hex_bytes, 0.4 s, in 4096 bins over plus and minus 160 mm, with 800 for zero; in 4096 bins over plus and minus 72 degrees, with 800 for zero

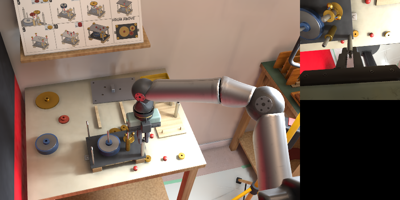R 35 964 672, 4 99 -14, 97 0 25, 13. Base. Camera 1100, 5 74 67, 100 -6 0

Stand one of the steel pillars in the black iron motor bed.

800800800800800800BE0800800800
